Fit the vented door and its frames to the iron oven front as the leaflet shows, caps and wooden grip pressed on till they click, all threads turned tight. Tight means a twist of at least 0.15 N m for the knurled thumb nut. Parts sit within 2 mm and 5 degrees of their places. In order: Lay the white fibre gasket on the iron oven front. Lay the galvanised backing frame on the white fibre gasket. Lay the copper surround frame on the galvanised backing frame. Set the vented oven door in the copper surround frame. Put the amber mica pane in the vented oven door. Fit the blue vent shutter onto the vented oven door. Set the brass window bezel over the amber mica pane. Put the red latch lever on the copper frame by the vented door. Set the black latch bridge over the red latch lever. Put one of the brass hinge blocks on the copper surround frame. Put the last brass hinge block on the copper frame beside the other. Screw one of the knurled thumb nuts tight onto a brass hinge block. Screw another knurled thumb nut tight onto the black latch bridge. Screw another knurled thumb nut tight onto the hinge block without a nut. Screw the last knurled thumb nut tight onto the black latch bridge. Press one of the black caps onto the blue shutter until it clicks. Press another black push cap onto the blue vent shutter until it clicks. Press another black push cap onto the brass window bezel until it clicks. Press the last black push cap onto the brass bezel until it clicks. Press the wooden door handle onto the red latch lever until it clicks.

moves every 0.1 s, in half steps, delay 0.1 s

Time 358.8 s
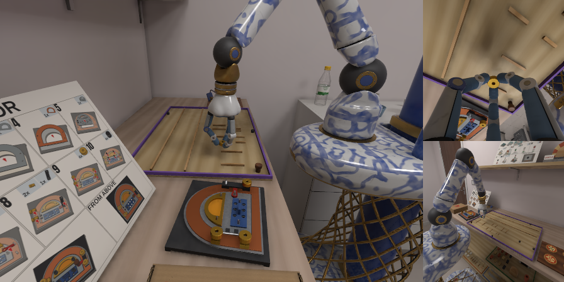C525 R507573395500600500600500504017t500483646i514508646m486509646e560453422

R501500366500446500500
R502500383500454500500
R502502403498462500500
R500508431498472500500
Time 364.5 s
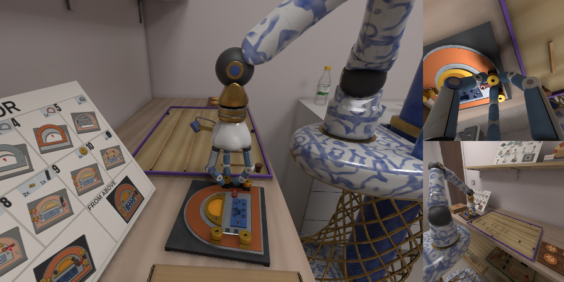C525 R508577362500600500581500558023t500480646i517509646m484510646e574465364

R500498500500418502500
R500498500502392502500
R500498500502378500500
R498498500500376500500
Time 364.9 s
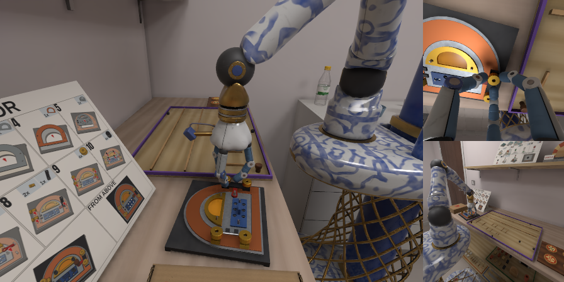C525 R508577362499600501525500597024t500481645i518510646m484510646e571461370

R498498500500374500500i499498500
R498498500502376500500
R500498498502376500500
R500500500502376500500i498498500
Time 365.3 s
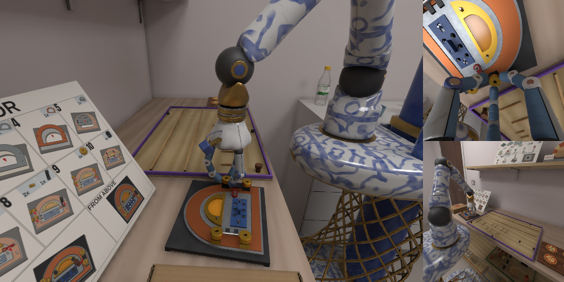C525 R508577362500600501440499580023t500481645i518509646m484510646e568459377

R500500502502376500500
R500498500502374500500
R498498500502376500500i499499499e486494526
R498500500502376500500
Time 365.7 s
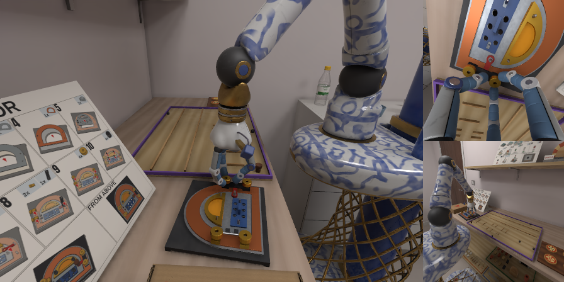C525 R508577362499600501400499503023t500481645i517508647m483510646e565457384

R500500500502376498500i500500499m501500500
R500500502502376498500
R498498502502376500500i501501500
R500498500502374500500
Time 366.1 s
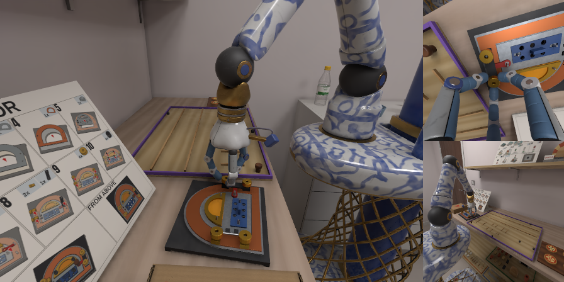C525 R508577362500600500434500424022t500481645i517508646m483511646e561457390

R500500500504374499500i501501501
R500500500504376499500t500499501i501502501m499500500
R500500500504378499500
R500500500502376500500
